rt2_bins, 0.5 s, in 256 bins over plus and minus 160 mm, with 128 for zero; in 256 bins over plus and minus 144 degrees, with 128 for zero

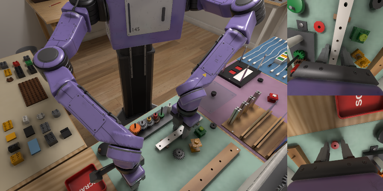R 620 -232 818, 0 0 -100, -94 -33 0, 38. L 503 5 818, 0 0 -100, 94 33 0, 38. Base. Camera 829 -254 1404, -67 22 -71, 31 95 0

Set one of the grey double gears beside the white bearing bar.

0 128 128 128 128 128 128 153 128 128 170 128 128 128 151 128 128 128
